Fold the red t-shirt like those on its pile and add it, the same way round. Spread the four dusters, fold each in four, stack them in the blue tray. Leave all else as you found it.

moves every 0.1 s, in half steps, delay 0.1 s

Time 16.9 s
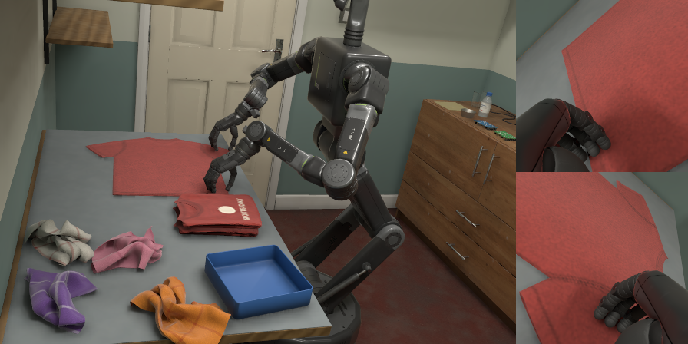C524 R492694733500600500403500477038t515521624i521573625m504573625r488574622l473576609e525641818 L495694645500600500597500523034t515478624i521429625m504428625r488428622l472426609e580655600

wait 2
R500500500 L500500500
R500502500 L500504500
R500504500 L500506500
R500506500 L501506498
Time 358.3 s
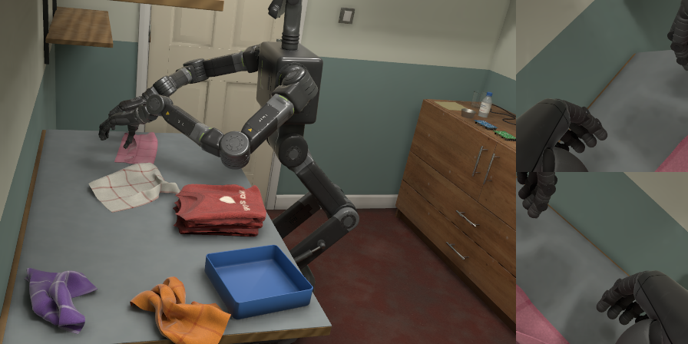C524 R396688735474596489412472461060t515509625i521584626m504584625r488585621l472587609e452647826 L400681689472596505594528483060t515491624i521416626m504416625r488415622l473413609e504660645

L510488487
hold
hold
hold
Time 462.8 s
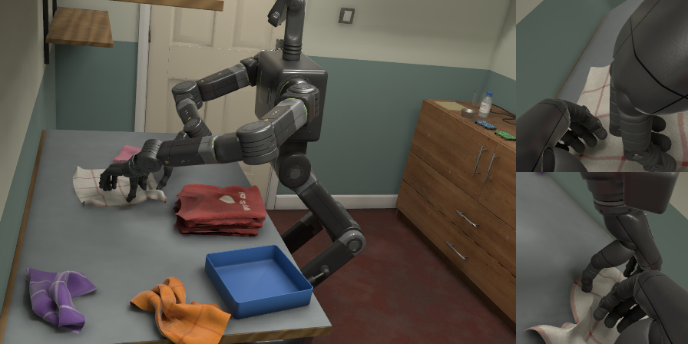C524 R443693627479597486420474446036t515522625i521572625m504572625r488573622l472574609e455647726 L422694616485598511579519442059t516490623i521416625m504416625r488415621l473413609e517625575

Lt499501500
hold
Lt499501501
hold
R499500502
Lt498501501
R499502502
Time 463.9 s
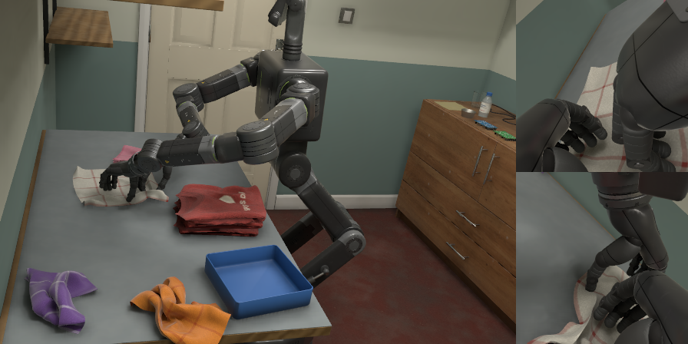C524 R443694627478597485420474446036t514522625i521572625m504572625r488573622l472574609e456648725 L422694616485598511579519442058t515489624i521416625m504416625r488415621l473413609e517625575

hold
Lt498503500
Rt501499500
Lt498503501
R501502503
R505502503 Lt498504501
R511502502t501499500
R513502501
R513504501
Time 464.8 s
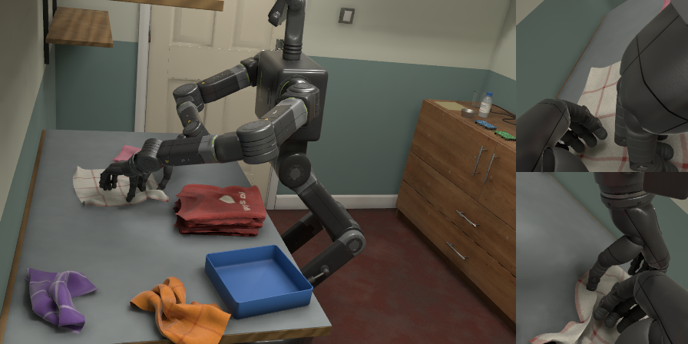C524 R443694627478597485420474446034t514523624i521572625m504572625r488573622l472574609e456649725 L422694616485598511579519442059t515489625i521416625m504416625r488415621l473413609e517625575

R512504503t502496500 Lt498504499
R515504502 Lt498505499
R515504502t502494501
R515504502t502493501 Lt498505500
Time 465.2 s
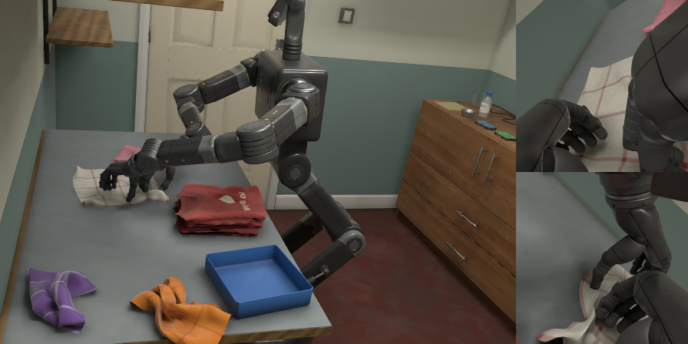C524 R445695627478596485420474446032t514525623i521572625m504572625r488573622l472574609e457650725 L422694616485598511579519442059t515490624i521416625m504416625r488415621l473413609e517625575

R515504502t503492502 Lt498505500
R515504502t503491502
R517506503t503490502 Lt498505500
R515506502t503489502
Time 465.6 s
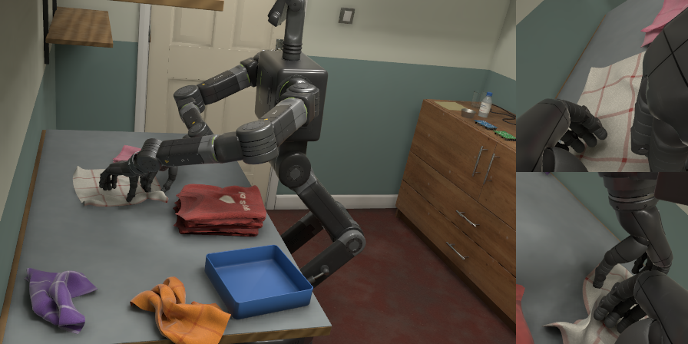C524 R447695627478596485420474447031t514526623i521572625m504572625r488573622l472574609e457650724 L422694617485598511579519442059t515490624i521416625m504416625r488415621l473413609e517625575

Rt503487502
R509506501t504486502 Lt498506500
Rt504485502
Rt504484502
R506504501t503491501r500498500l500499500 Lt499500500i500504500m500503500r500503500l500503500
R508494502t502490501i500499500m500499500r500499500 L504502500t499492500i500509500m500508500r500508500l500509500
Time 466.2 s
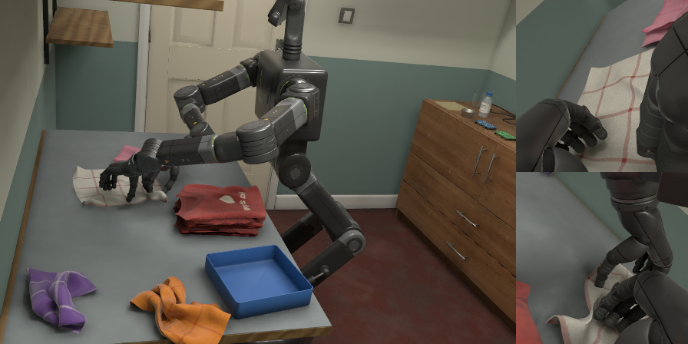C524 R448695627478596485420474447032t514526624i521572625m504572625r488573622l472574609e457650724 L422694617485598511579519442060t515490624i521416625m504416625r488415621l473413609e517625575

R508482502 L504496500t500488500i500512500m500512500r500512500l500512500
R504470500t501495501i499500500r500499500l500498500 L502490501t500497500i500501500m499500500r500506500l500505500
R501466503t500508499i500498500r500496500l500496500 L501484503t500492499i500503500m500501500r500505500l500503500
R501470503t500516497i500495499m500498499 L502484504t500499500i500503500m500504500r500503500l500502500
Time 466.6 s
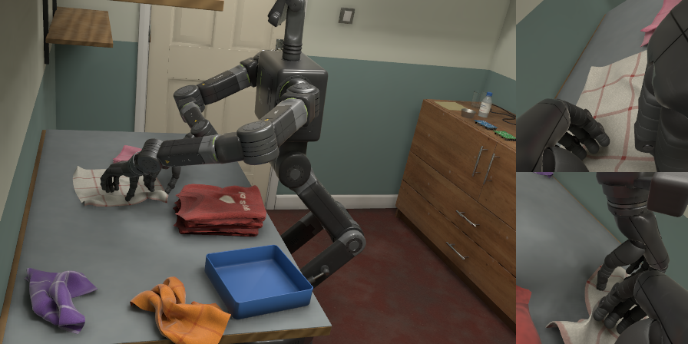C524 R449691627478597485420474446039t516518625i521572625m504572625r488571621l472573609e457649724 L422693616485598511579519442044t515482624i521424625m504423625r488425621l473424609e518625575

R500478504t500520496i500492499m500496499 L502486504500498500500t500497500i500504500m500505500
R497482510501500498500t499497500i500502500m500500501r500503500l500503500 L501490503500496500500t500498501i500503501m500505500
R491488515t499491502m500502501 L501490503500494500500t500494500i500502500m500501500
R483490525502500497500 L501492503500494500500t500499500i500501500m500501500
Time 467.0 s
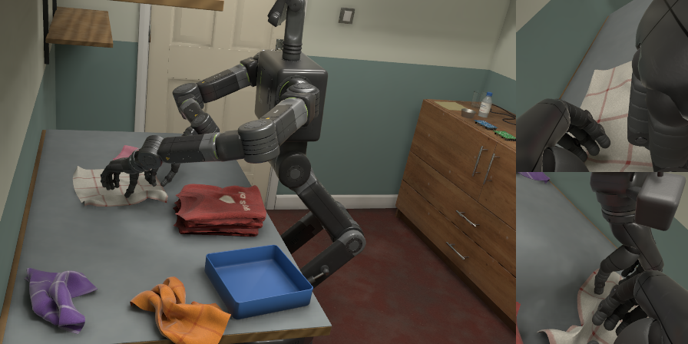C524 R449687627479597486420474446019t516533622i521566624m504569625r488568621l472570609e456648725 L422691616485598511580519443037t515479624i521428625m504427625r488428621l473426609e518624575

R476492532502498497500e480488530 L502492504500492500500
R471490541502498497500 L503494502500492500500t500501500
R465492547 L502492501500492500500
R465494547502500497500 L501494503500492500500
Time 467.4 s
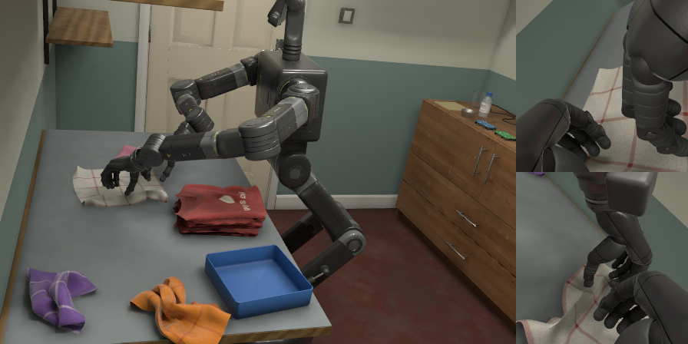C524 R444686633481597487420477445034t515523624i521571625m504572625r488572622l472573609e452646731 L422690616484598510583519447034t515478624i521429625m504428625r488428621l473426609e518622574

R464496546502498497500 L502496504500492500500
R467496541502498497500 L502496501500490500500
R468496534 L502496501500488500500
R471496529501500498500e490490529 L503498502500484500500e495472501
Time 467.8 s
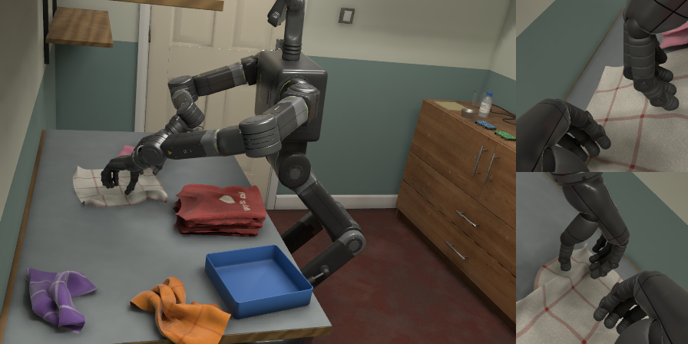C524 R436685643484598488420480444034t515523624i521572625m504572625r488572622l472573609e449645742 L422690616484598509586519453034t515478624i521429625m504428625r488428621l473426609e518619574

R472498528e489488526 L503498502500480500500
R473500526 L503496502500478500500
R473500526501500498500 L505498503500478500500
R472500523 L506498501498478499500
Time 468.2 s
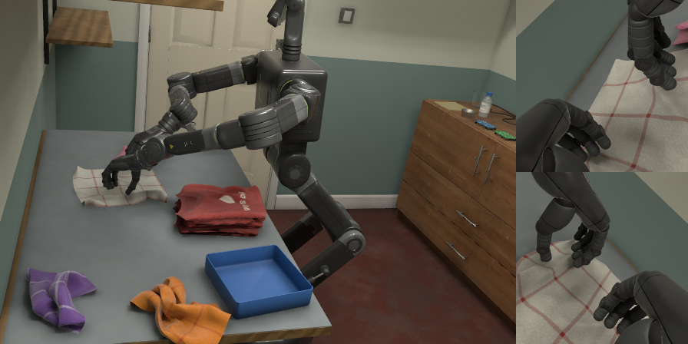C524 R431685648484598489419480444034t515523624i521572625m504572625r488572622l472573609e447643746 L422690616483598507591519463034t515478624i521429625m504428625r488428621l473426609e518615574

R472500520 L507498500498478499500
R473500521 L508498498500478500500
R473500521500498500500 L508498498500480500500
R473502519 L508496498500480500500
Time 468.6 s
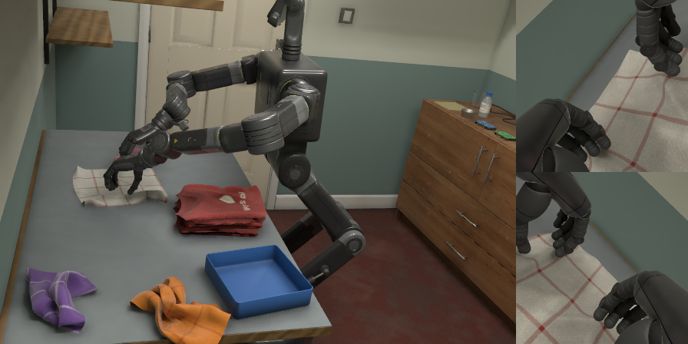C524 R425686652485598489419481444034t515523624i521572625m504572625r488572622l472573609e446643751 L424690615482598504596518478034t515478624i521429625m504428625r488428621l473426609e520618573

R472502516501500498500 L508496498500480500500
R475502515 L509500496500480500500
R476502514 L509500496498482499500
R477504512 L511498497498482499500
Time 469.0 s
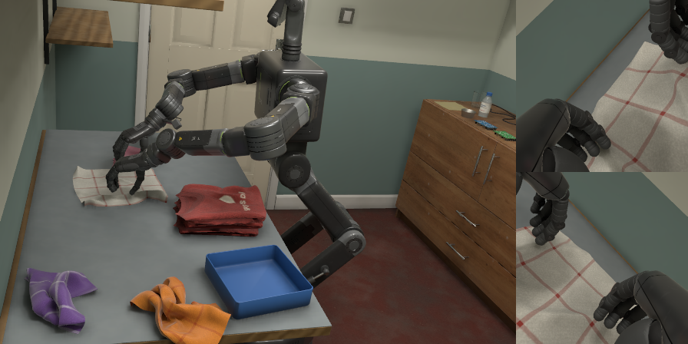C524 R419686655486598490420483443034t515523624i521572625m504572625r488572622l472573609e446642755 L425690614482598502598518493034t515478624i521429625m504428625r488428621l473426609e522622573

R478504510500498500500 L510498499500482500500
R479504508 L508498498500484500500
R480504507 L509500496500484500500
R482504508e497492501 L509498496500486500500
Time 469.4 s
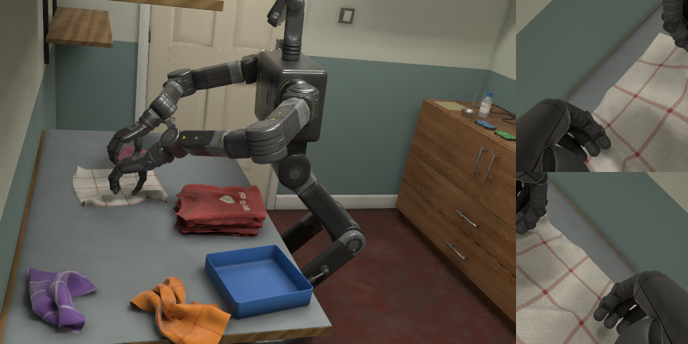C524 R414688657486599490420483442034t515523624i521572625m504572625r488572622l472573609e446642756 L427690613482598499598518505034t515478624i521429625m504428625r488428621l473426609e523623573

R483504506 L508498498500486500500
R484502504500500500500 L508498498498488499500
R486504504 L507500500498490499500
L504498500500494500500
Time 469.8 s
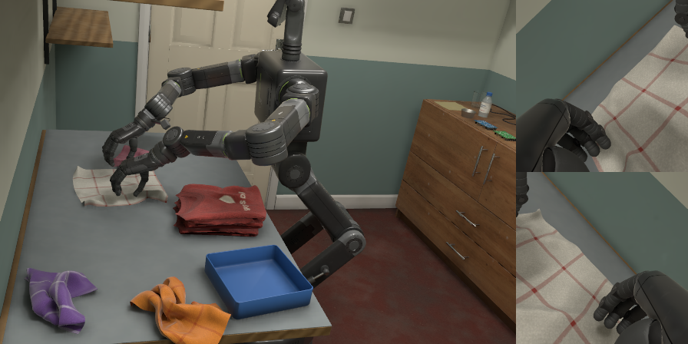C524 R410689658486599490420483442034t515523624i521572625m504572625r488572622l472573609e446641756 L428690612482598497597518514034t515478624i521429625m504428625r488428621l473426609e523624573

L503498502
hold
hold
hold
R500498504498502499500 L502498501500498500500
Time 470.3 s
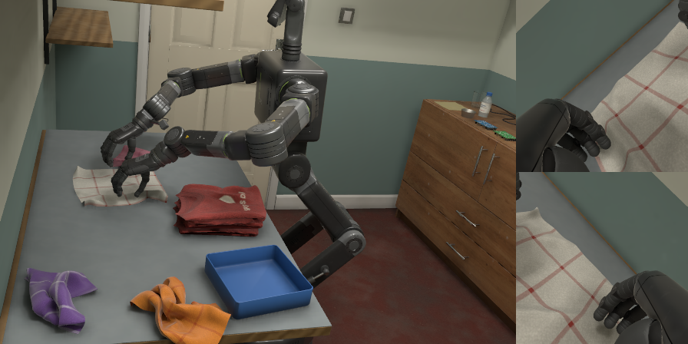C524 R410689658486599490420483442034t515523624i521572625m504572625r488572622l472573609e446642756 L429690612482598497597518516034t515478624i521429625m504428625r488428621l473426609e523624573

R499498506498504499500 L503498499500496500500
R499498509498506499500 L503498499502496501500
R499498509497508501500 L504498498502494501500
R499500509497510501500 L504498498502494501500
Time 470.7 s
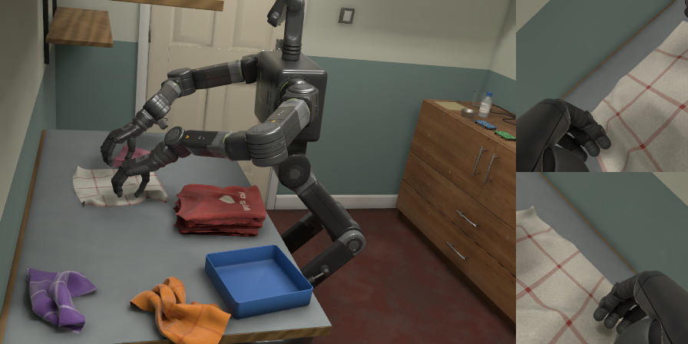C524 R409689659487599489418483446034t515523624i521572625m504572625r488572622l472573609e446642756 L429690611482598498596518519034t515478624i521429625m504428625r488428621l473426609e524625573

R499502509496510500500 L503500499502492501500
R500504507497508498500 L502500501503492502500
R500504507496508500500 L503502502503492502500
R501504505497510501500 L503502502503494502500
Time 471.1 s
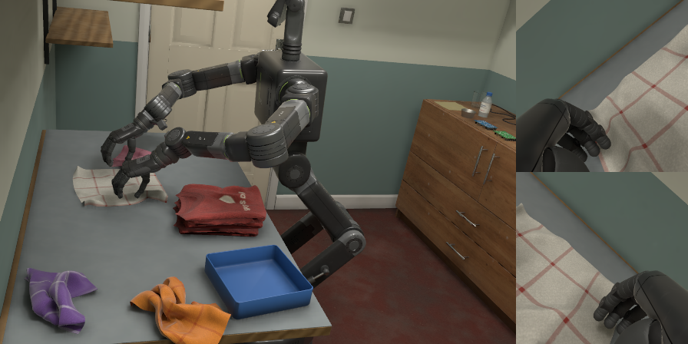C524 R409690660486598488415482451034t515523624i521572625m504572625r488572622l472573609e446644757 L429691611481598499595518524034t515478624i521429625m504428625r488428621l473426609e524625573

R501506505497510501500 L503502502502494501500
R501508503 L502504504
R501510503498502499500 L500506507500498500500
R502510501 L499510509
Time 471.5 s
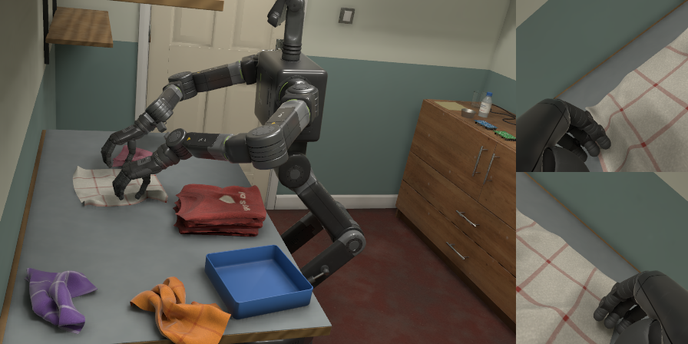C524 R409692660486598487412481456034t515523624i521572625m504572625r488572622l472573609e447646757 L430692611481598499594518528034t515478624i521429625m504428625r488428621l473426609e523627573

R501510503 L501510510
L502506508
hold
hold
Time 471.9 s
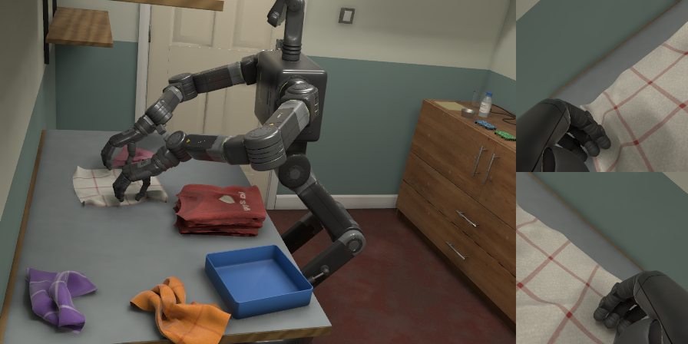C524 R409694660486598487412481456034t515523624i521572625m504572625r488572622l472573609e447647757 L430694612481598499594518528034t515478624i521429625m504428625r488428621l473426609e523628573

hold
R502498501
hold
L499496502
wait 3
L501498503
R501500503 L501500503
hold
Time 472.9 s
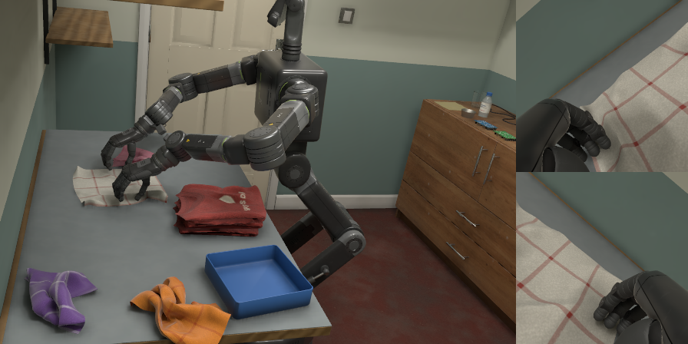C524 R409694660486598487412481456034t515523624i521572625m504572625r488572622l472573609e447647757 L429694612481598499594518528034t515478624i521429625m504428625r488428621l473426609e522628574

R501502503 L502500501
L502502501
R502502501
hold
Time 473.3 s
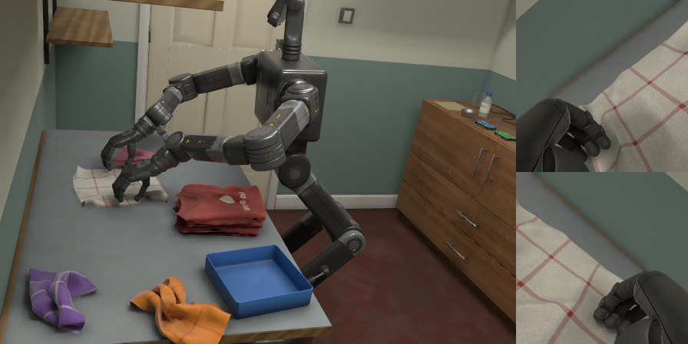C524 R409695660486598487412481456034t515523624i521572625m504572625r488572622l472573609e448647756 L429695612481598499594518528034t515477624i521429625m504428625r488428621l473426609e522628574

hold
L499500502
Lt499501500
hold
hold
